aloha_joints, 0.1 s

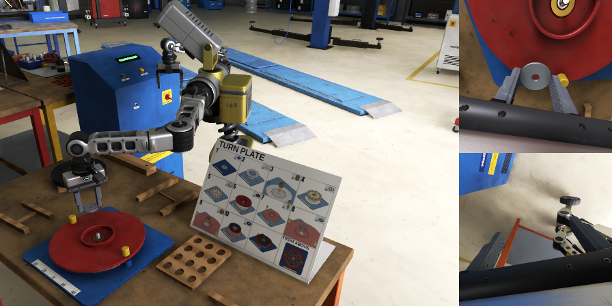R joints 93 78 -75 122 -80 104 -59, 341 -322 182, 1 0 -100, -97 -26 0, 104. L joints 98 102 -96 79 -91 92 -66, 264 647 97, 0 -1 -100, 68 73 0, 47. Torso joints 413. Base. Camera -359 1551 793, 18 -87 -45, -98 -21 1
[1.703, 1.785, -1.667, 1.380, -1.597, 1.599, -1.157, 0.43, 1.618, 1.353, -1.313, 2.137, -1.402, 1.819, -1.030, 0.95, 0.413, 0.000, 0.000, 0.000]

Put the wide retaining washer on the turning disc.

[1.732, 1.798, -1.658, 1.183, -1.632, 1.621, -1.369, 0.34, 1.620, 1.352, -1.312, 2.135, -1.400, 1.822, -1.030, 0.95, 0.412, 0.000, 0.000, 0.000]
